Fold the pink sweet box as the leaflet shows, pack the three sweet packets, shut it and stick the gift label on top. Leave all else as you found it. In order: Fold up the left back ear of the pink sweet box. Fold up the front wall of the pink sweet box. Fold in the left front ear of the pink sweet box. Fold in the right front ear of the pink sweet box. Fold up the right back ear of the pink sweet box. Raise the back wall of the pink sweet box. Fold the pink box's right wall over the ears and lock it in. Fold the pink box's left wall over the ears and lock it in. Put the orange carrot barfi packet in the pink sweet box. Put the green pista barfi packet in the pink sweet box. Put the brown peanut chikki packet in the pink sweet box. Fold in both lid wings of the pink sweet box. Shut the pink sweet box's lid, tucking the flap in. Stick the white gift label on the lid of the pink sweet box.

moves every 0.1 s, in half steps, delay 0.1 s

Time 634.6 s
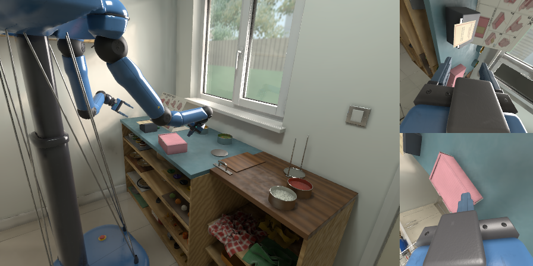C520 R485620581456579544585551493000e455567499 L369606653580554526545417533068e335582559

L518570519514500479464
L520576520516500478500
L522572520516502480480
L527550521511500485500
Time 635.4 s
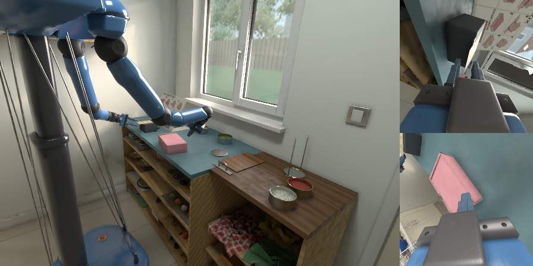C520 R485620581456579544586551493000e455567499 L380629662590530531525405517029e335577572

L505498503
hold
L498500500500500500472
hold
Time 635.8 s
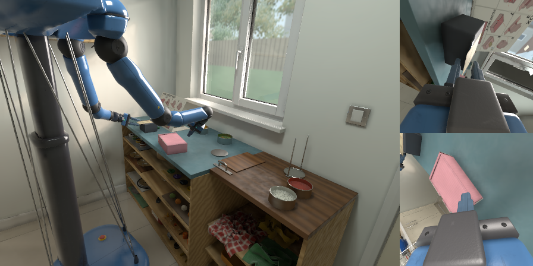C520 R485620581456579544585551493000e455567499 L382629663590530531526405517029e335576573

L500498500
hold
hold
hold
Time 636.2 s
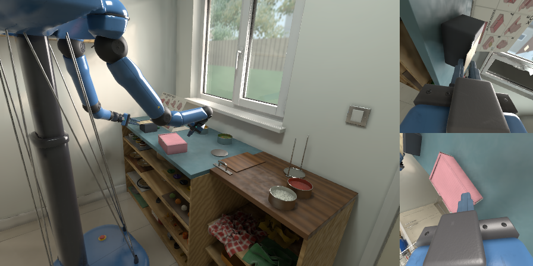C520 R485620581456579544585551493000e455567499 L382629663590530531526405518009e335576573

hold
hold
L497498496
L495480495
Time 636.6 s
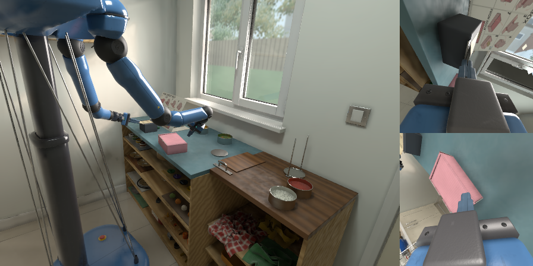C520 R485620581456579544586551493000e455567499 L382627663591528532524404516000e335576573

L493454493
L490436492
L488428490
L486430491
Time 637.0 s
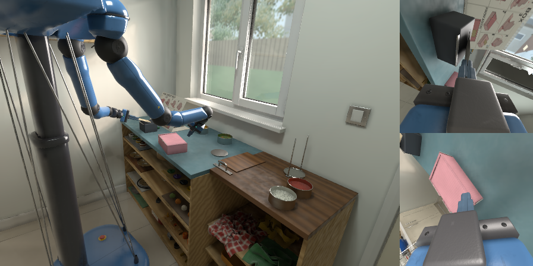C520 R485620581456579544585551493000e455567499 L380619662590530531526405518000e335579567

L488444492
L493458495500500498500
L495478497
hold
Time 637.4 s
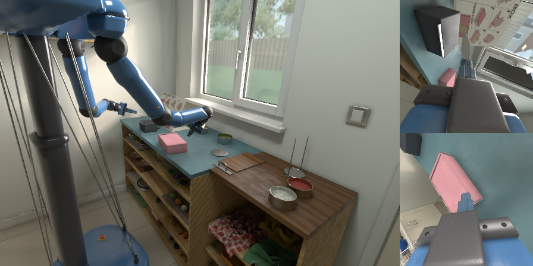C520 R485620581456579544585551493000e455567499 L378606660590530532526405518000e335580563

hold
hold
hold
hold
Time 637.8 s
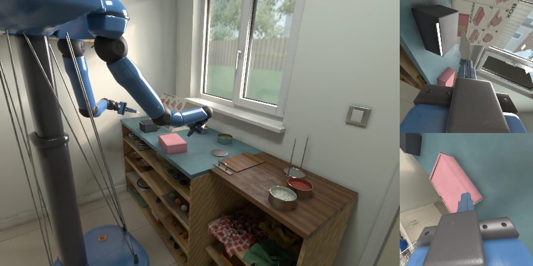C520 R485620581456579544586551493000e455567499 L378605660590530531525405518000e335580563

hold
L498500502
hold
hold
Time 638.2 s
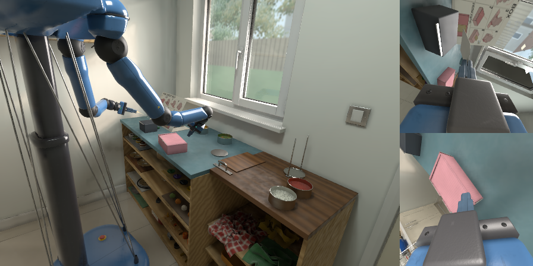C520 R485620581456579544586551493000e455567499 L377605661590530531525405518000e335580563

hold
R497496495495510497510 L515496485502500500500
R496494491489520494500 L534494469
R493492487486524493500 L551492449504502499500
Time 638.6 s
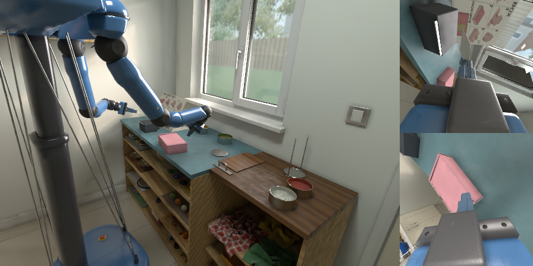C520 R485620581460581544586550487000e453568498 L380605659590529532525405517000e335581562

R493490485484526491516 L563492436504504497500
R493492485484528491500 L569496429504506497500
R493492487484528491505 L571498426502506498500
R493492487484528491500 L570502425502506498500
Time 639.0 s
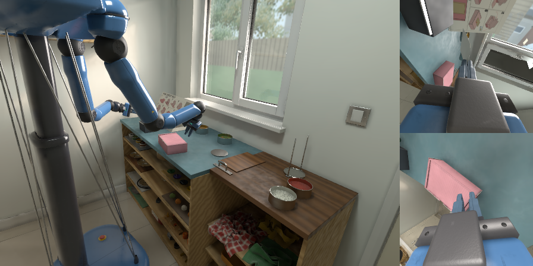C520 R483617577476589540583540461021e445574494 L396604642592528529525404514000e339584545

R493492485484528491506 L568504423502506498500
R493490485484526491500 L568504423499504496500
R493490485484526491503 L568502423499504496500
R493490485484528491500 L567504427502506498500
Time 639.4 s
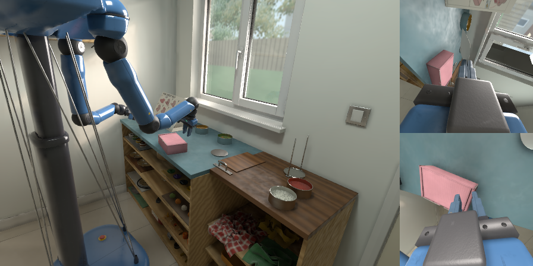C520 R482615574490594532575528440030e441576492 L412605625593526526523404513000e338585532

R493490483484528491500 L562504434502506498500
R493492483484528491500 L554504442500504498500
R493492485484526491500 L549504447500504498500
R493490483484526491500 L556506442500504498500
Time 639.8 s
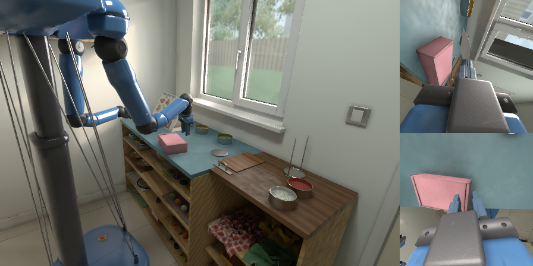C520 R480614571502598522563516424030e438576492 L423606613594525523523403512000e336585527

R491488484484528491500 L566508434500504498500
R491490484484526493500 L569512427500504498500
R493490487486522493500 L568516425500504498500
R496494493493514495500 L565518426500506500500
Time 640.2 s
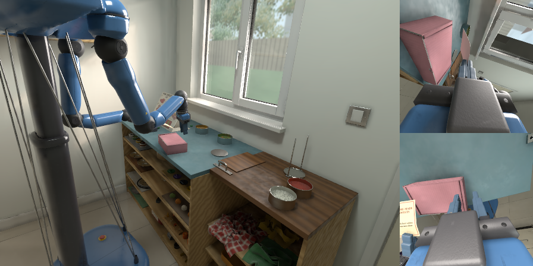C520 R478611567511599509547503412030e435576494 L438608598595524521522403512000e331584525

L559520431
L546518444498504502500
L533514461
L516508480
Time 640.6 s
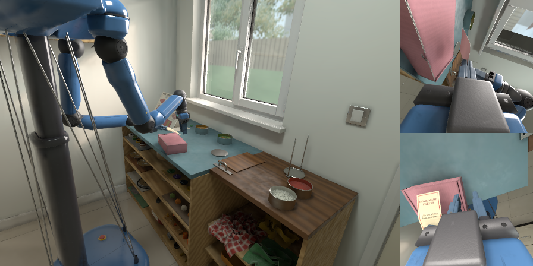C520 R478611566513599507543501410030e435576495 L450612584595525518523403511000e329584528

hold
hold
hold
hold
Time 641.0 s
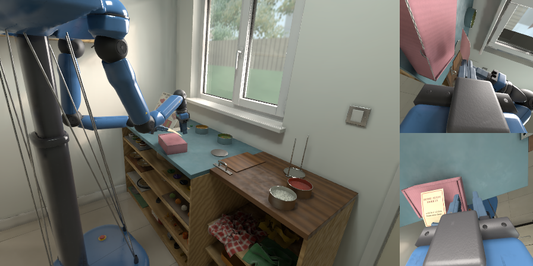C520 R478611566513599507543501410030e435576495 L451613583595525517523403512000e330584528

hold
hold
R498500500
R498500500498500500500
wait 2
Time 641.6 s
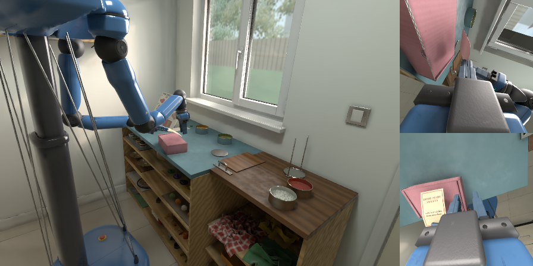C520 R478611567513599506543500410030e435576495 L451613583595525517523403511000e330584528

hold
L502514498
L504530497500502500500
L502536498502502498500
R498500502 L500534498
